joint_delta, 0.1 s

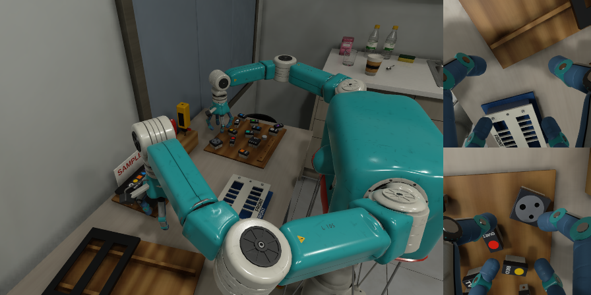R joints 77 62 -69 86 -88 88 -78, 528 -323 119, 0 0 -100, 46 -89 0, 53, tips 0 -33 123, 33 0 123, 0 33 123, -34 0 123. L joints 89 59 -63 84 -81 103 61, 517 275 246, 0 0 -100, 96 26 0, 76, tips 0 45 123, 44 0 123, 0 -45 123, -44 0 123. Torso joints 401. Base. Camera 291 684 757, 18 -79 -59, -98 -22 0

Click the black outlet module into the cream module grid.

R480473491461481475321500t500500500i500500499m500500500r500500500 L500500500500500500501501t500499500i500500500m500500500r500500500 B500500500
